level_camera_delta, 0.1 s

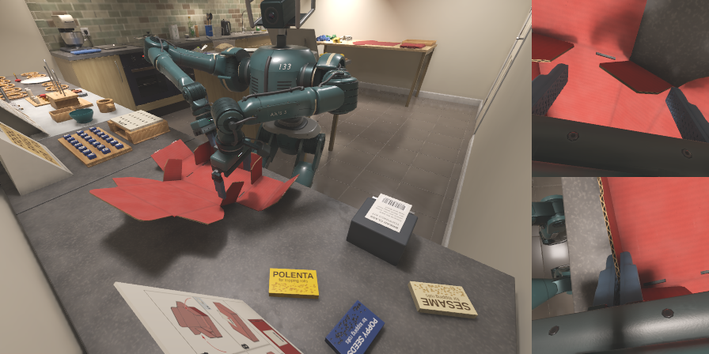R -182 421 778, 32 91 -25, -50 -6 -86, 3. L -92 391 542, -3 98 21, -50 17 -85, 110. Base. Camera 480, -1 58 82, 100 1 0

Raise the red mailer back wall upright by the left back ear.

R500500500500500500497 L511490518501500500485 B500500500
